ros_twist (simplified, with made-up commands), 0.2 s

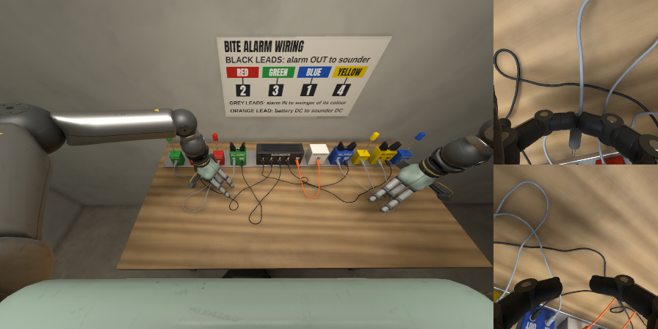R 431 -517 127, 10 14 -98, -65 76 5, 24, tips 0 -22 129, 23 101 131, 0 20 131, -23 102 129. L 496 139 70, 0 -10 -99, 46 88 -9, 0, tips 0 10 129, 23 -87 142, 0 -6 131, -23 -77 145. Base. Head 0 52. Camera 130 -2 664, 62 0 -79, 0 -100 0

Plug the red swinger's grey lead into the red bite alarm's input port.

right_twist: {linear: {x: 0.000, y: 0.000, z: 0.000}, angular: {x: 0.00, y: 0.00, z: 0.00}}
right_gripper: {position: 0.025}
right_thumb: {thumb_x: 0.000, thumb_y: 0.000, thumb_z: 0.000}
right_index: {index_x: 0.000, index_y: 0.000, index_z: 0.000}
right_middle: {middle_x: 0.000, middle_y: 0.000, middle_z: 0.000}
right_ring: {ring_x: 0.000, ring_y: 0.000, ring_z: 0.000}
left_twist: {linear: {x: 0.112, y: 0.234, z: -0.007}, angular: {x: 0.03, y: 0.10, z: 0.91}}
left_gripper: {position: 0.000}
left_thumb: {thumb_x: 0.000, thumb_y: 0.000, thumb_z: 0.000}
left_index: {index_x: 0.000, index_y: 0.000, index_z: 0.000}
left_middle: {middle_x: 0.000, middle_y: 0.000, middle_z: 0.000}
left_ring: {ring_x: 0.000, ring_y: 0.000, ring_z: 0.000}
cmd_vel: {linear: {x: 0.000, y: 0.000}, angular: {z: 0.00}}
head: {pan: 0.00, tilt: 0.00}
